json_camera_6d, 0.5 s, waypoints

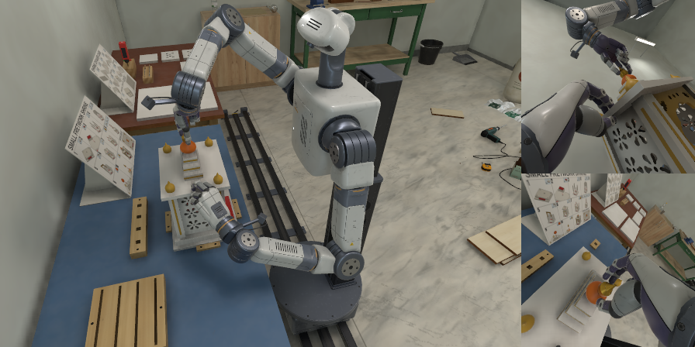R -227 -114 1012, 2 78 63, -38 -58 72, 37, tips 15 21 124, 24 73 125, 6 73 125, -10 43 59, -22 41 53. L -187 56 993, -67 -22 71, 20 87 46, 7, tips 16 -39 124, 25 -61 125, 8 -61 124, -10 -43 56, -22 -42 51. Base. Camera 895, -1 -78 -63
{"right": {"position": [-0.227, -0.114, 1.012], "rotation": [-0.926, 0.249, -0.284, -0.378, -0.577, 0.724], "gripper": 0.037, "thumb": [0.015, 0.021, 0.124], "index": [0.024, 0.073, 0.125], "middle": [0.006, 0.073, 0.125], "ring": [-0.010, 0.043, 0.059], "little": [-0.022, 0.041, 0.053]}, "left": {"position": [-0.187, 0.056, 0.993], "rotation": [0.715, -0.446, 0.538, 0.196, 0.867, 0.459], "gripper": 0.007, "thumb": [0.016, -0.039, 0.124], "index": [0.025, -0.061, 0.125], "middle": [0.008, -0.061, 0.124], "ring": [-0.010, -0.043, 0.056], "little": [-0.022, -0.042, 0.051]}, "base": [0.000, 0.000, 0.000]}

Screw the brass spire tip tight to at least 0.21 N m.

{"right": {"position": [-0.228, -0.114, 1.013], "rotation": [-0.812, 0.377, -0.445, -0.583, -0.503, 0.637], "gripper": 0.037, "thumb": [0.015, 0.021, 0.124], "index": [0.024, 0.073, 0.125], "middle": [0.006, 0.073, 0.125], "ring": [-0.010, 0.040, 0.064], "little": [-0.021, 0.039, 0.059]}, "left": {"position": [-0.187, 0.055, 0.993], "rotation": [0.714, -0.447, 0.539, 0.199, 0.868, 0.455], "gripper": 0.000, "thumb": [0.021, -0.074, 0.104], "index": [0.022, -0.049, 0.121], "middle": [0.005, -0.046, 0.117], "ring": [-0.010, -0.043, 0.056], "little": [-0.022, -0.042, 0.051]}, "base": [0.000, 0.000, 0.000]}
